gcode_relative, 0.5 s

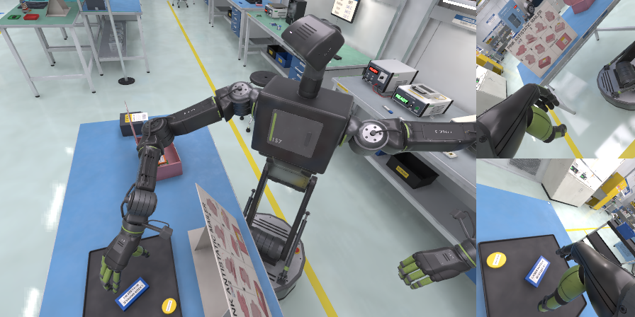R 620 -269 110, -1 1 -100, 99 -11 -1, 96, tips 16 -12 123, 21 105 124, 4 106 126, -13 106 122, -28 103 103. L 263 465 159, 1 0 -100, -48 88 -1, 40, tips 15 -19 125, 21 -74 125, 4 -75 125, -12 -75 121, -28 -77 109. Base. Camera 787 94 855, -68 -28 -67, -44 90 8

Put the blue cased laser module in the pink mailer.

T1 G91 G1 X20.2 Y7.5 Z-34.8 A-0.3 B0.3 C-4.5 S96.0
T2 G91 G1 X-0.2 Y0.2 Z0.0 A0.0 B0.0 C0.0 S40.2
